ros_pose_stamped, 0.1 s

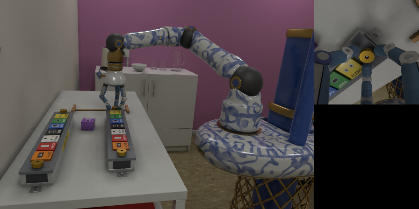R 492 -243 920, 0 -1 -100, -98 -18 0, 30, tips 0 -23 147, 20 11 147, -20 12 146. Base. Camera 601 730 1214, -28 -92 -28, -96 27 6
pose: {position: {x: 0.4919, y: -0.2433, z: 0.9202}, orientation: {x: 0.767, y: -0.641, z: 0.004, w: 0.006}}
gripper: {position: 0.0301}
thumb: {thumb_x: 0.0000, thumb_y: -0.0229, thumb_z: 0.1470}
index: {index_x: 0.0200, index_y: 0.0113, index_z: 0.1468}
middle: {middle_x: -0.0200, middle_y: 0.0117, middle_z: 0.1465}
base: {forward: 0.0000, left: 0.0000, turn_left: 0.000}

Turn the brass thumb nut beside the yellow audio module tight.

pose: {position: {x: 0.4923, y: -0.2429, z: 0.9201}, orientation: {x: 0.764, y: -0.645, z: 0.005, w: 0.006}}
gripper: {position: 0.0285}
thumb: {thumb_x: 0.0000, thumb_y: -0.0209, thumb_z: 0.1470}
index: {index_x: 0.0186, index_y: 0.0109, index_z: 0.1468}
middle: {middle_x: -0.0189, middle_y: 0.0112, middle_z: 0.1464}
